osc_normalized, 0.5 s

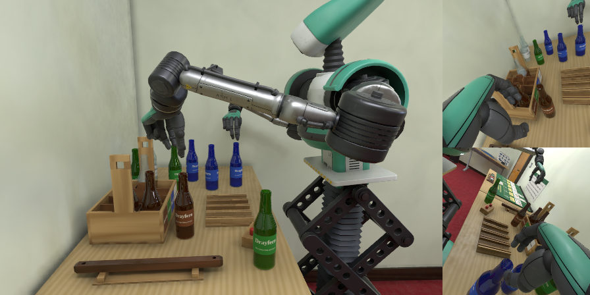R 308 -348 1008, -2 32 -95, 31 90 30, 42, tips 15 18 124, 24 75 125, 6 75 125, -10 40 66, -21 39 59. L 502 252 1093, -13 -29 -95, -50 84 -18, 42, tips 15 -18 124, 23 -75 125, 7 -75 125, -10 -40 66, -22 -39 60. Base. Camera 418 922 1238, -3 -98 -21, -100 4 -1

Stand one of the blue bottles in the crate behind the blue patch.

[-0.003, 0.002, -0.246, 0.013, 0.004, 0.001, 0.64, 0.000, 0.085, 0.000, 0.000, -0.082, 0.000, 0.000, -0.088, 0.000, 0.000, 0.000, 0.000, 0.000, 0.000, 0.000, 0.000, 0.000, 0.000, 0.000, 0.000, 0.000, 0.12, 0.000, 0.000, 0.000, 0.000, 0.000, 0.000, 0.000, 0.000, 0.000, 0.000, 0.000, 0.000, 0.000, 0.000, 0.000, 0.000, 0.000, 0.000]
